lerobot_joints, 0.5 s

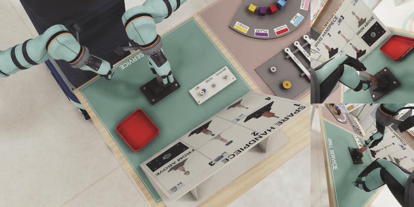R joints 24 33 -35 131 55 -99 56, 389 -87 77, 4 3 -100, 83 55 5, 2, tips 12 28 104, 13 48 105, 6 38 53. L joints 55 25 -52 106 63 -125 117, 494 39 103, 0 1 -100, -99 -13 0, 29, tips 13 -18 104, 20 -60 105, 5 -60 105. Torso joints 259. Base. Camera 835 -232 1234, -24 18 -95, 58 82 1
{"right_j1.pos": 24.0, "right_j2.pos": 32.8, "right_j3.pos": -35.0, "right_j4.pos": 131.1, "right_j5.pos": 54.7, "right_j6.pos": -98.9, "right_j7.pos": 55.7, "right_grip.pos": 3, "right_thumb_x.pos": 12.2, "right_thumb_y.pos": 28.1, "right_thumb_z.pos": 104.0, "right_index_x.pos": 13.4, "right_index_y.pos": 47.7, "right_index_z.pos": 105.1, "right_middle_x.pos": 5.6, "right_middle_y.pos": 38.1, "right_middle_z.pos": 52.8, "left_j1.pos": 55.3, "left_j2.pos": 24.8, "left_j3.pos": -51.6, "left_j4.pos": 105.5, "left_j5.pos": 62.8, "left_j6.pos": -124.6, "left_j7.pos": 116.8, "left_grip.pos": 36, "left_thumb_x.pos": 13.2, "left_thumb_y.pos": -18.4, "left_thumb_z.pos": 104.2, "left_index_x.pos": 19.9, "left_index_y.pos": -60.0, "left_index_z.pos": 105.1, "left_middle_x.pos": 5.4, "left_middle_y.pos": -60.1, "left_middle_z.pos": 105.0, "t1.pos": 258.6, "forward.pos": 0.0, "left.pos": 0.0, "turn_left.pos": 0.0}

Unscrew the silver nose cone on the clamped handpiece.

{"right_j1.pos": 24.0, "right_j2.pos": 32.8, "right_j3.pos": -35.0, "right_j4.pos": 131.1, "right_j5.pos": 54.7, "right_j6.pos": -98.9, "right_j7.pos": 55.8, "right_grip.pos": 0, "right_thumb_x.pos": 12.9, "right_thumb_y.pos": 36.8, "right_thumb_z.pos": 101.3, "right_index_x.pos": 14.4, "right_index_y.pos": 39.7, "right_index_z.pos": 102.3, "right_middle_x.pos": 5.5, "right_middle_y.pos": 38.1, "right_middle_z.pos": 52.8, "left_j1.pos": 57.1, "left_j2.pos": 40.0, "left_j3.pos": -51.4, "left_j4.pos": 102.4, "left_j5.pos": 79.6, "left_j6.pos": -74.3, "left_j7.pos": 30.2, "left_grip.pos": 36, "left_thumb_x.pos": 13.2, "left_thumb_y.pos": -18.2, "left_thumb_z.pos": 104.2, "left_index_x.pos": 19.9, "left_index_y.pos": -60.2, "left_index_z.pos": 105.1, "left_middle_x.pos": 5.3, "left_middle_y.pos": -60.4, "left_middle_z.pos": 104.9, "t1.pos": 258.5, "forward.pos": 0.0, "left.pos": 0.0, "turn_left.pos": 0.0}
